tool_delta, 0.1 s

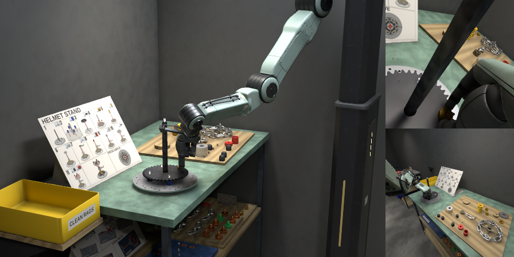R -44 697 1965, -10 99 4, 2 -4 100, 8, tips 18 37 148, 21 75 150, 8 53 76, -13 50 68. Camera 763, 0 27 96, 100 0 0

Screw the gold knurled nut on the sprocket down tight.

R500500499498498521492t504517495i503482494m500501500r499502498
